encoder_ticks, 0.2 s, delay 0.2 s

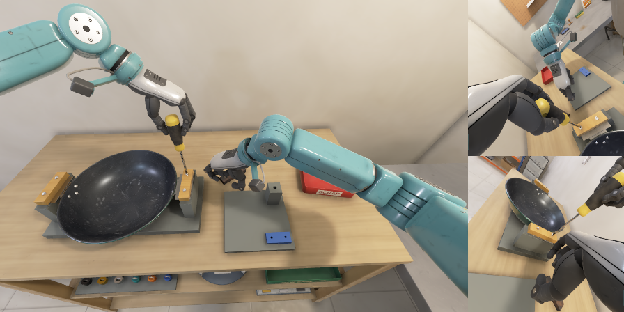R joints 63 24 -64 106 57 -71 9, 459 3 142, 0 0 -100, 48 88 0, 23, tips 16 21 106, 17 73 108, 6 44 74. L joints 102 38 -85 86 116 -70 -39, 514 117 295, 0 1 -100, -9 100 1, 23, tips 16 -26 125, 23 -64 126, 6 -63 125. Torso joints 318. Base. Head -3 46. Camera 145 -4 575, 70 -4 -72, -5 -100 0
2761,2324,1324,3252,2692,1243,2150,23,16,21,106,17,73,108,6,44,74,3213,2486,1085,3026,3370,1254,1604,23,16,-26,125,23,-64,126,6,-63,125,318,0,0,2048,2015,2568

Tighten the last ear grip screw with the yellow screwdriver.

2761,2324,1324,3252,2692,1243,2150,23,16,21,106,17,74,108,6,44,74,3213,2496,1097,3046,3351,1260,1647,8,18,-47,119,22,-51,122,5,-56,122,318,0,0,2048,2014,2568
